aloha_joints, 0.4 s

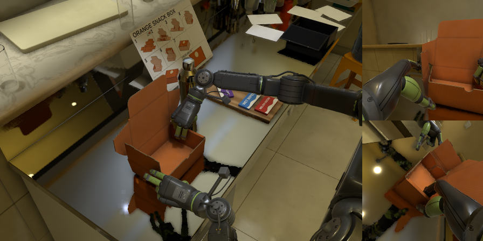R joints 69 18 -63 43 101 -71 -83, 617 -94 42, 15 8 -98, -7 100 7, 3, tips 16 35 124, 23 54 124, 5 53 123, -10 43 54, -22 41 51. L joints 23 40 -52 119 -28 -59 111, 526 128 87, 67 -40 -62, -73 -46 -50, 96, tips 15 13 123, 23 -97 126, 6 -106 126, -10 -40 66, -21 -39 60. Torso joints 389. Base. Camera 115 620 911, 43 -60 -67, -82 -58 -1
[0.402, 0.691, -0.903, 2.073, -0.493, -1.022, 1.933, 1.00, 0.015, 0.013, 0.123, 0.023, -0.097, 0.126, 0.006, -0.106, 0.126, -0.010, -0.040, 0.066, -0.021, -0.039, 0.060, 1.206, 0.315, -1.104, 0.755, 1.760, -1.235, -1.454, 0.04, 0.016, 0.035, 0.124, 0.023, 0.054, 0.124, 0.005, 0.053, 0.123, -0.010, 0.043, 0.054, -0.022, 0.041, 0.051, 0.389, 0.000, 0.000, 0.000]

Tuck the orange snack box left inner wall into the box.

[0.566, 0.713, -0.947, 1.990, -0.274, -0.926, 1.817, 1.00, 0.015, 0.013, 0.123, 0.023, -0.099, 0.126, 0.006, -0.106, 0.126, -0.010, -0.040, 0.066, -0.021, -0.039, 0.060, 1.195, 0.295, -1.106, 0.709, 1.764, -1.241, -1.479, 0.00, 0.019, 0.069, 0.108, 0.021, 0.043, 0.118, 0.005, 0.044, 0.118, -0.011, 0.043, 0.056, -0.021, 0.042, 0.052, 0.388, 0.000, 0.000, 0.000]
